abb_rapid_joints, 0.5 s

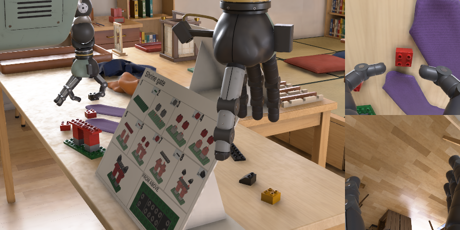R joints 39 137 -54 140 -60 18 75, 202 -503 1115, 1 -1 -100, 82 58 0, 126, tips 0 -75 145, 23 74 147, 0 74 147, -23 74 147. L joints 76 80 -112 87 -53 0 -86, 383 571 838, 1 -1 -100, 100 -5 1, 44, tips 0 32 129, 23 -100 131, 0 -30 131, -23 -102 129. Torso joints 836. Base. Camera -175 -981 1336, 47 82 -32, 87 -50 -1
T_ROB_R: MoveAbsJ [39.2,136.8,-54.3,140.2,-59.5,17.8,74.8], vmax, fine, tool0;
T_ROB_R: g_MoveTo 126.1;
T_ROB_R: Set_thumb [0.0,-75.3,145.1];
T_ROB_R: Set_index [23.0,73.6,146.7];
T_ROB_R: Set_middle [0.0,73.6,146.7];
T_ROB_R: Set_ring [-23.0,73.6,146.7];
T_ROB_L: MoveAbsJ [75.6,80.1,-112.5,87.1,-52.7,-0.3,-85.6], vmax, fine, tool0;
T_ROB_L: g_MoveTo 44.4;
T_ROB_L: Set_thumb [0.0,31.9,129.2];
T_ROB_L: Set_index [23.0,-100.3,131.3];
T_ROB_L: Set_middle [0.0,-30.2,130.8];
T_ROB_L: Set_ring [-23.0,-102.3,129.1];
Set_torso [835.7];
Set_base [0.0,0.0,0.0];

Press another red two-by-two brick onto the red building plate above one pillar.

T_ROB_L: MoveAbsJ [72.2,77.3,-113.2,85.4,-48.8,-0.5,-84.2], vmax, fine, tool0;
T_ROB_L: Set_thumb [0.0,30.9,129.2];
T_ROB_L: Set_index [23.0,-103.3,128.3];
T_ROB_L: Set_middle [0.0,-29.7,130.0];
T_ROB_L: Set_ring [-23.0,-102.4,129.0];
